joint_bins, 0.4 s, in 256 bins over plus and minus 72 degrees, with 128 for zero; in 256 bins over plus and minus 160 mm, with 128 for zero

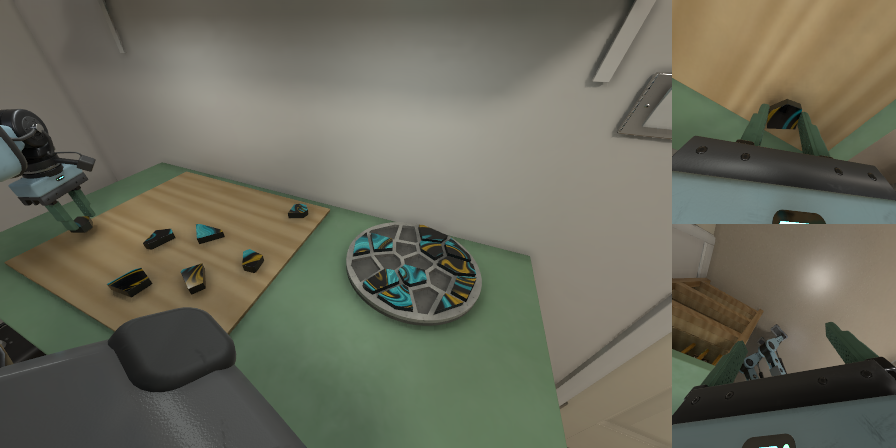R joints 72 115 -30 129 -67 87 -126, 307 -459 142, 0 0 -100, -50 -87 0, 110. L joints 108 106 -79 55 -85 90 -101, 190 837 54, 0 0 -100, -78 -63 0, 41. Torso joints 328. Base. Head 40 38. Camera 205 56 421, 60 51 -61, 64 -77 0

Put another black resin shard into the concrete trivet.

127 127 127 128 127 127 128 255 136 135 130 160 124 135 173 73 132 128 128 128 128 128
